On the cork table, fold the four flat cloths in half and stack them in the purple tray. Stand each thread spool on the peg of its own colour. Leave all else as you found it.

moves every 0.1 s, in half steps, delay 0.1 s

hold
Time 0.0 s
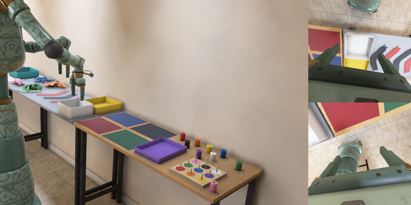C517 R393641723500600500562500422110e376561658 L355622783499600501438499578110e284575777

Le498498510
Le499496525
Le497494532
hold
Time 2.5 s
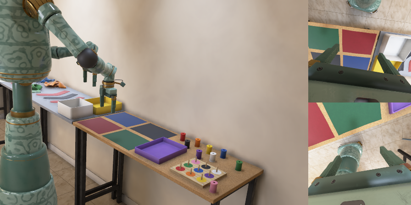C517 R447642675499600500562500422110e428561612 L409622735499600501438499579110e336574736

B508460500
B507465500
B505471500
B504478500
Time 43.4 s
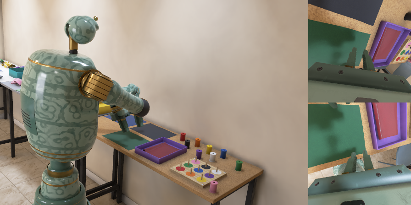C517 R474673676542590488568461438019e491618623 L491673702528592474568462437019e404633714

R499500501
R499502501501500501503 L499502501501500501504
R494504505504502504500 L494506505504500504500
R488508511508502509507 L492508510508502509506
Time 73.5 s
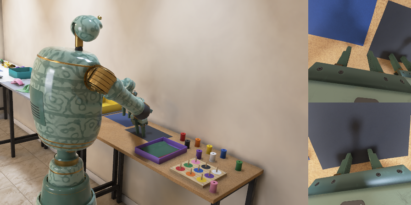C517 R493694719515598515570500428046e492628642 L466678757500600500570500428047e394625753

R461504463e510514472
R462504461500502503500e511512474 L504500496
R462504461 L509500489
R461504463 L521504476
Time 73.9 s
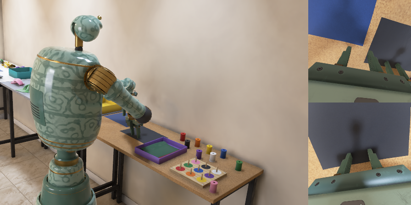C517 R486694712515598515569500428046e495631636 L467678756500600500570500428047e395625753

R465504464 L536508462
R469504469 L555512442
R473504473 L569516427
R476504476 L576520420
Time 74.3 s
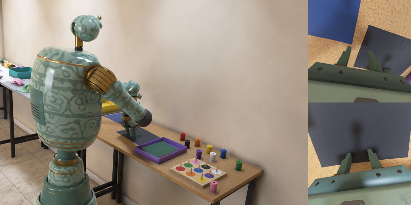C517 R479694706515598515569500428046e495634631 L476680747500600500570500428047e402627749

R480504481 L575522422
R487504485 L567522428501502499500
R492504491 L557524441
R495504494 L542526457
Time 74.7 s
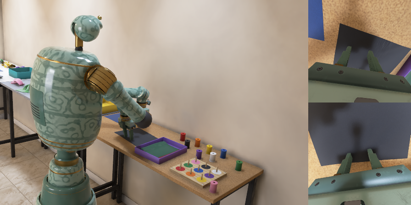C517 R476694703515598515570500428045e495635629 L491685731500600500569500428047e418627737

L527526470
R496504496 L514524485
L504518496
L500512500
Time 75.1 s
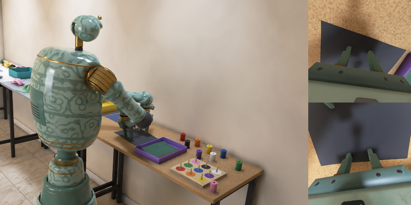C517 R476694703515598514570500428046e495635629 L496691726500600500569500428047e425627730

L499508501
hold
hold
hold
R497498497 L501500499500502500500
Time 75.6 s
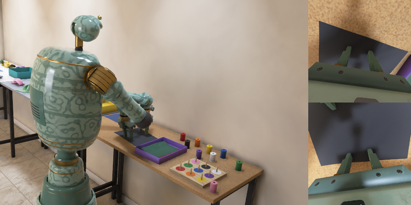C517 R476694703515598514570500428046e495635629 L496692726500600500569500428047e425628729

R497492497 L504500496
R501492499500504500500 L509500495500506500500
R504496502500506500500 L510500496500508500500
R506498503500508500500 L510500496500508500500
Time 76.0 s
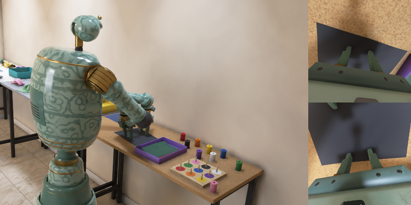C517 R476693703515598514568500427046e496635629 L498692725500600500567500426047e426627728

R506498503500510500500 L510500496501508501500
R504498504500510500500 L510500496501506501500
R503500503500508500500 L507500496500504500500
hold
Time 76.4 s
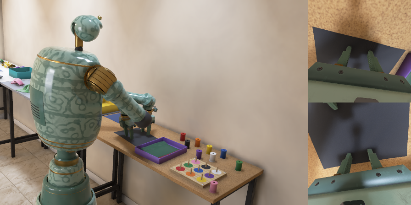C517 R477693704515598513563500422046e495635630 L500693725499600500563501422047e429625726

hold
R500498500
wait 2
R499502499 L500502500
R499504499 L500506500
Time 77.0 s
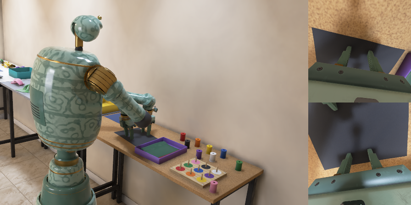C517 R477693704516598513562500422046e495635630 L500693725499600500563501422047e429625725

R499506499 L500508497500502500500
R500506500 L500508497
R500504500 L501506499
R499504499 L500506500
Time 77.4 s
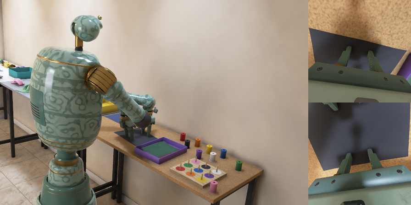C517 R477694704516598512562500422046e495635630 L500694724499600500562501422047e430625724

L500504500501500499497
hold
hold
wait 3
R500504500501500501492 L500506500500500500494
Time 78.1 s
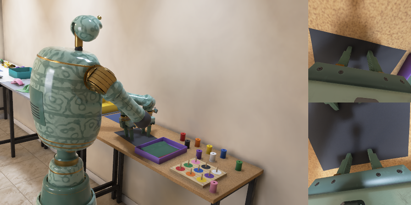C517 R477694704516598513562500422046e495635630 L500694724500600501562501421044e430625724

hold
hold
hold
hold
R499504499500500500493 L499506501500500500492
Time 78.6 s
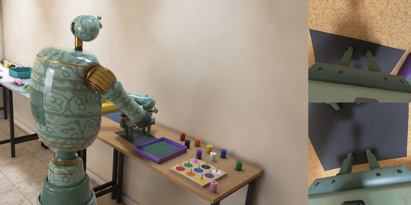C517 R478694703516598513562500422038e495635630 L500694724500600501562501421039e430625724

hold
hold
hold
R497504500500502503492 L499506501500500500492
hold
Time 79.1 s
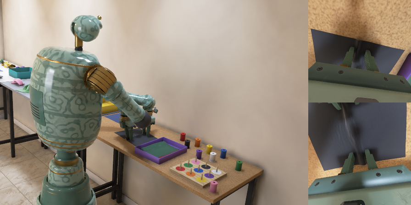C517 R478694703516598513562500422031e495636630 L501694724500600501562501421032e430625724

R499504501499500501497
hold
R499504501501500501493 L499506501500500500490
hold
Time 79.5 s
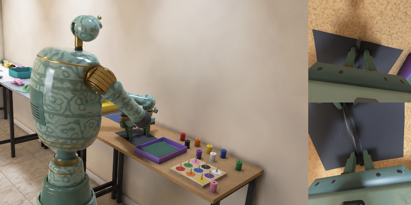C517 R478694703516598512562499422021e494635630 L500694724500600501562500421024e430625724

hold
R499504499500500500500
R499504499500500500494 L497506500500498500494
hold
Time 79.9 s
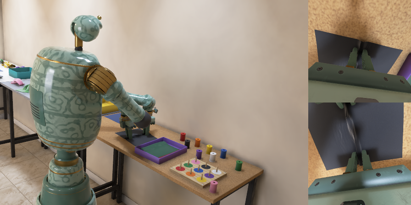C517 R478694703516598513562500422015e495636630 L500694724500600501562500421015e430625724

hold
hold
R497504500500500500495 L500506500499500501495
R497504500500500500495 L500506500499500501495
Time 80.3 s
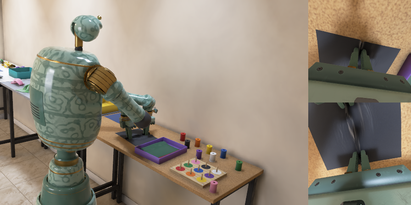C517 R478694703516598513562500421008e495636630 L500694724500600501562500422003e429626725

L500506500500500500500
hold
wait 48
R499500499 L500502500
R499496499 L499498501
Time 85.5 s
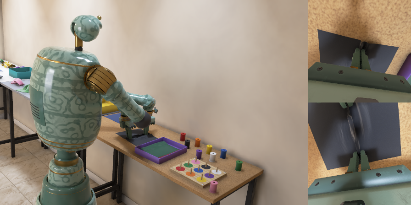C517 R478694703516598513562500421008e495636630 L500694724500600501562501422003e430625724

R500486500 L499488501
R497476500 L500476500
R499466499 L499466499
R500460500e517480507 L499458499
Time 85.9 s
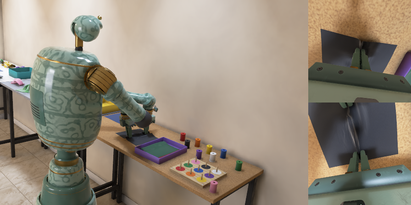C517 R477691703516598513562500422008e495635630 L500691724500600500562501422003e429625725

R500450500 L499450501
R500442500 L500442500
R499436499 L500436500
R499434499 L500434500
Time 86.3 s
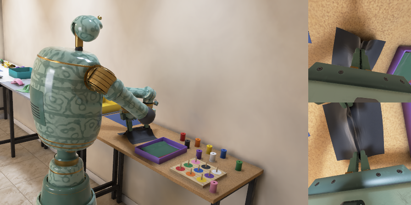C517 R477679704516598513562500422008e499630631 L500680724500600500562500422003e428623729

R500434500 L499432499
R500432500 L499432499
R499434499 L499434501
R500440497 L499438501
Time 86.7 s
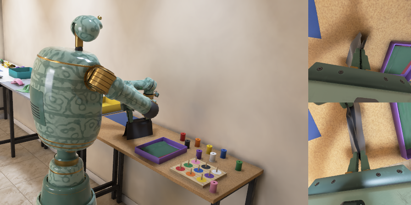C517 R477665704516598513562500422008e503623634 L500666724500600500562500422003e429619733

R500448497 L499446499
R499456499 L499454499
R500464500 L499464499
R499472501 L500472500
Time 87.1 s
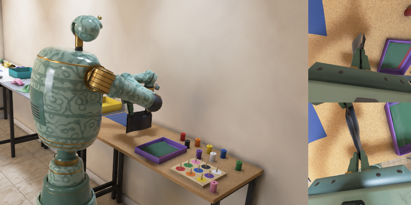C517 R478655703516598513562500422008e507615637 L500655724500600500562500422003e430614736

R499480501 L500482500
R499488499 L500488500
L499494499
hold
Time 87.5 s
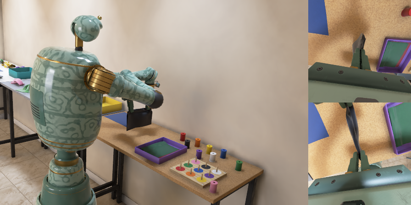C517 R477651703516598513562500422008e508611638 L500652724500600500562500422003e431611736

hold
hold
hold
hold
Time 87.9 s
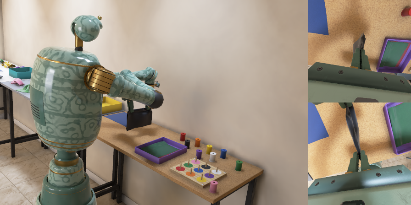C517 R478651703516598513562500422008e508611638 L500651724500600500562500422003e431611736

hold
hold
B500498500
B500491500
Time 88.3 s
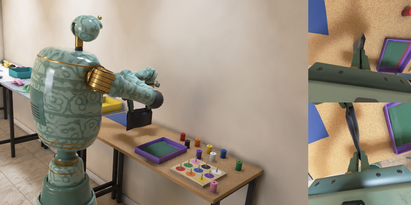C517 R478651703516598513562500422008e508611638 L500651724500600500562500422003e431611736

B499481500
B498470500
B498460500
B498452500
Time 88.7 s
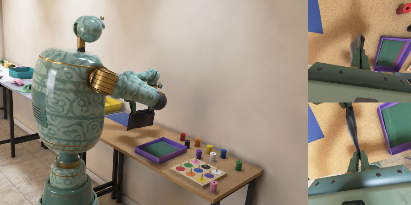C517 R483651696516598512562500422008e512611632 L506652717500600500562500422003e435611731

B498447500
B497445500
B497445501
B498447501
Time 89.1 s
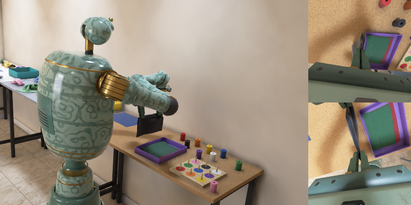C517 R496651677516598513562500422008e525611614 L519652698500600500562500422003e448611713

L499498501 B498452500
B498460500
B498470500
B499481500
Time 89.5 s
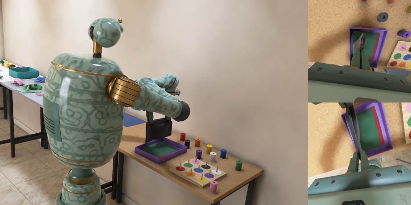C517 R507651662516598513562500422008e537611598 L530651683500600501562501422003e459611696

B500492500
hold
hold
hold
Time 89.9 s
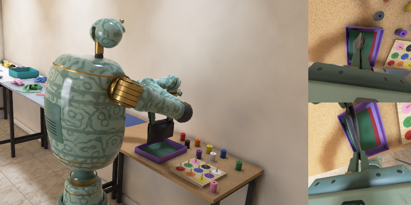C517 R509651659516598513562500422008e540611594 L532651681500600500562500422003e462611692

hold
hold
hold
hold
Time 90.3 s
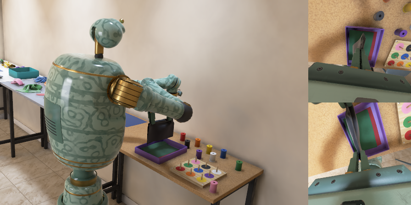C517 R509651659516598513562500422008e540611594 L532651680500600500562500422003e462611692

hold
hold
hold
hold
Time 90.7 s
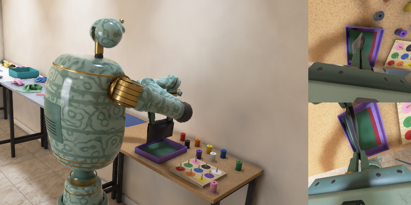C517 R509651659516598513562500422008e540611594 L532651680500600500562500422003e462611692

hold
hold
hold
hold
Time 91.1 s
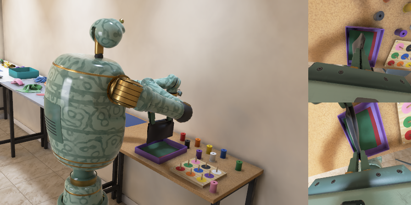C517 R509651659516598513562500422008e540611594 L532651680500600500562500422003e462611692

hold
hold
hold
R502500496499498499500 L500498497499498499500
R506500492 L505498493497498497500
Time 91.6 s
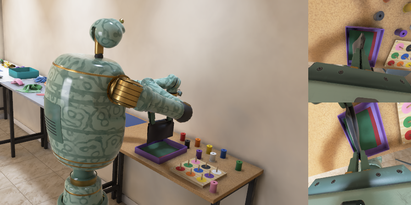C517 R509651659516598513562500422008e540611594 L532651680500600500562500422003e462611692

R511500485494496497500 L509498489494496497500
R515500478493494495500 L512500484493494495500
R521500473490494492500 L518500478492494494500
R524500470489494491500 L521500476492494491500
